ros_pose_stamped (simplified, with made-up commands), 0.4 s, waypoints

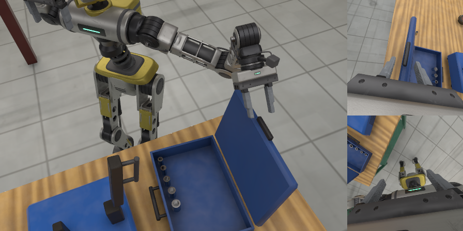R 279 19 483, 0 0 -100, 0 -100 0, 110. L 270 666 327, 52 42 -75, 64 -77 0, 51. Camera 861 706 1002, -56 -30 -77, -40 91 -6
right_pose: {position: {x: 0.2791, y: 0.0194, z: 0.4827}, orientation: {x: -1.000, y: 0.001, z: 0.000, w: 0.001}}
right_gripper: {position: 0.1100}
left_pose: {position: {x: 0.2701, y: 0.6658, z: 0.3268}, orientation: {x: -0.879, y: -0.317, z: -0.336, w: 0.119}}
left_gripper: {position: 0.0506}

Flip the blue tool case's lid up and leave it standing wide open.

right_pose: {position: {x: 0.2789, y: 0.0192, z: 0.4827}, orientation: {x: -1.000, y: 0.001, z: 0.000, w: 0.001}}
left_pose: {position: {x: 0.2386, y: 0.6466, z: 0.3891}, orientation: {x: -0.879, y: -0.317, z: -0.336, w: 0.120}}
left_gripper: {position: 0.1100}
